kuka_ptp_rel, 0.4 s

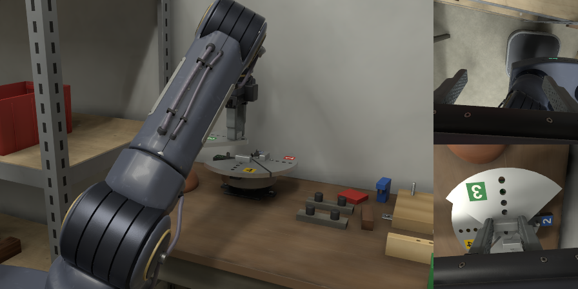R joints -3 43 12 55 -28 89 -69, 591 -198 141, -1 0 -100, 99 -12 -1, 36. L joints -21 -23 -2 108 -20 101 16, 230 267 250, 0 0 -100, 0 -100 0, 110. Torso joints 437. Base. Camera -397 -490 414, 91 31 -28, 33 -94 1

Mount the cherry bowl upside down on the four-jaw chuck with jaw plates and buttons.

R: PTP_REL {A1 0.30, A2 1.21, A3 0.00, A4 0.99, A5 -0.31, A6 -2.24, A7 -0.70}
R: GRIP(25.6)
L: PTP_REL {A1 0.00, A2 -0.07, A3 0.02, A4 -0.02, A5 0.01, A6 0.09, A7 -0.01}
